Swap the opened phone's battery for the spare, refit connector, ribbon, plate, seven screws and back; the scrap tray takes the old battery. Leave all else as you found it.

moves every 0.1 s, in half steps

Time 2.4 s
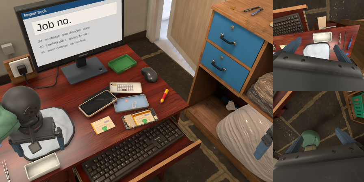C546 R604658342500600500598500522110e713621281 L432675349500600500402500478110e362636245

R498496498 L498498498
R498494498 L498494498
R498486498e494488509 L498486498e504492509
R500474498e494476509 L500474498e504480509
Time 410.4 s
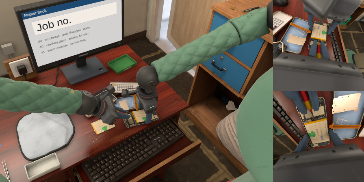C546 R514709415500600500465500594069e625599438 L497702409574562527535500406013e389587324

hold
R500504497500500500497
hold
R500504497500500500497
hold
R500504497500500500497
hold
R500504497500500500497
hold
R500504497500500500497 L501496498
L498496499
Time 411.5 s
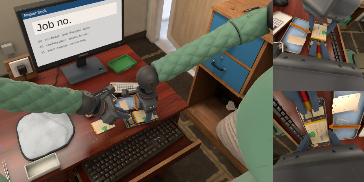C546 R514709415500600500465500594062e625599438 L497702409574562527535500406013e389587324

L495496496
R500502497 L490494494
R500500497e486500504 L485492490e497502497
R500498497 L486492485
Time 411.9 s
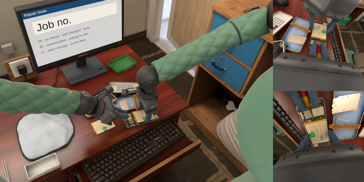C546 R514709415500600500465500594062e625598438 L495701408574561527534500406013e387586322

R500494497500500500497 L487490481
R500492497 L485488474
R500488497 L482484469
R500486497 L484486470
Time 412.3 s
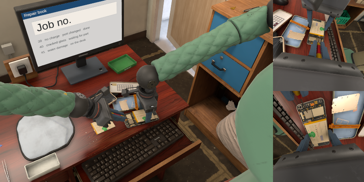C546 R514709415500600500465500594062e625598438 L492700404574561527535500406013e384584318

R500482497500500500497 L488488477
R500476497 L492492488
R500472497
R500464497
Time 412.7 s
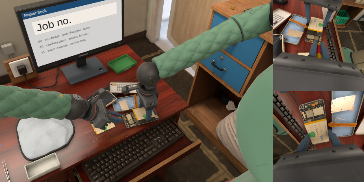C546 R514704415500600500465500594062e627596438 L490698401574561527534500406013e383583315

R500458497
R500470497
R500486497
L500498497
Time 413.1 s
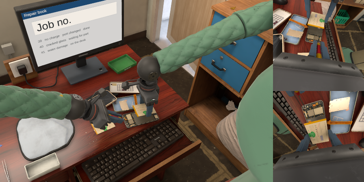C546 R514699415500600500465500594062e628593437 L490698401574561527534500406013e383583315

R498498499
hold
hold
hold
R495486515 L498496493500496500500
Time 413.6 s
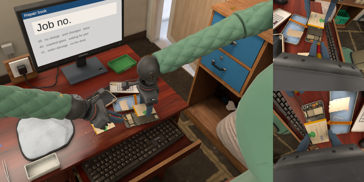C546 R514699415500600500465500594062e628593437 L490698401574561527534500406013e383583315

R490474536e487486502 L495494490500490500500e500510497
R482466564503498500500e482480503 L490490484501482498500
R476464583507496501500e482486503 L488488477503476500500
R471470594512492505500e479490503 L485486471504468498500
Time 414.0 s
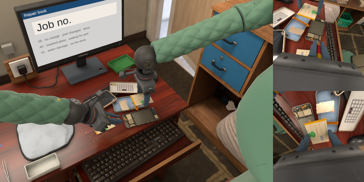C546 R511693428500600502464498593062e627589437 L488697398570561536545501411013e380582310

R471482601516488506500e480498504 L485486466504460498500
R472488603519488506500e476500506 L482482463504454498500
R473492601519486506500e474502506 L481482460504450498500
R472492606520486507500e472502505 L480486456506444500500
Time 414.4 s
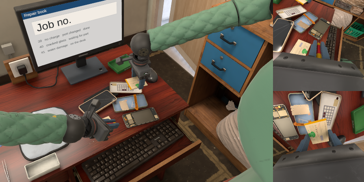C546 R505691450495599513456486589062e625587438 L485694391555559559572502430013e372589296

R472492603520486507500 L480486456506442500500
R471488601520486507500 L478486458506440500500e485576456
R471490604520486507500 L480488459507436498500e492582469
R472492606522486508500 L480494459507434498500
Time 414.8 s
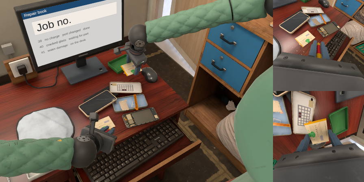C546 R499689470489596525449473582062e621588439 L481692383529557577592503462013e368605285

R472492600520486507500 L483498462507438498500
R475496587516488506500 L484502463506438500500
R478504568515492505500e464516506 L485504466506438500500
R487516542509496502500e464516506 L485506471506442500500
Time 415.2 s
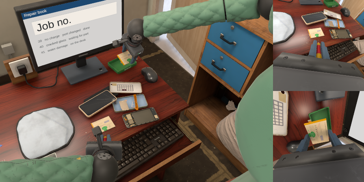C546 R494689490482592535443461573062e616590439 L477692375492554584600503507013e371624287

R492520522504498501500 L487508473506446500500
R495514506 L487508475504450501500e535566539
L489506480504456501500
L492504485503464500500
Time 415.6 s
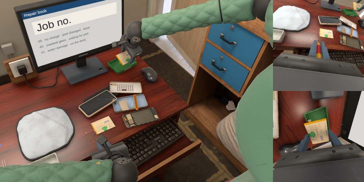C546 R492693495481591537442459571062e614592440 L474693370462551577590501544013e379638294

L492506488503470500500
L492504491503478500500
L495502493503486500500
L498500496
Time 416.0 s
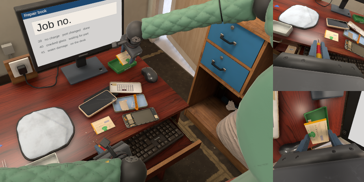C546 R492693494481591537443459571062e614592440 L472695368448550569580500561013e383645297

L500498497500498500500
hold
hold
hold
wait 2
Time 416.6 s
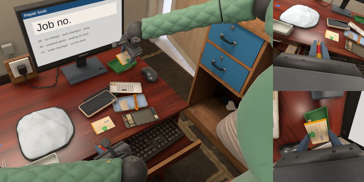C546 R492693494481591537443459571062e614592440 L472695367446550568579500562013e383646297

R495502503
R489510509498498499500
R481520516497496497500
R480524520497496497500
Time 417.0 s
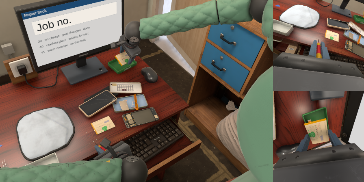C546 R491695496481591536442460571062e611593440 L472695367446550568579500562013e383646297

R481526516
R488524511498498499500
R493520505
R495510503e473514501
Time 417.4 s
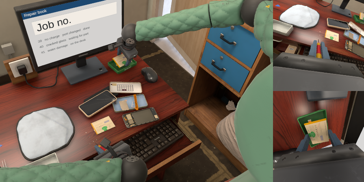C546 R487701500482592534440462570062e606597440 L472695368447550568579500562013e383646297

R497504500
hold
hold
hold
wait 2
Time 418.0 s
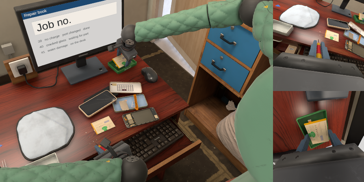C546 R487703500482592534440462570062e605597441 L472695367447550568579500562013e383646297

R498500499
R497504500
R497506500
R497506500
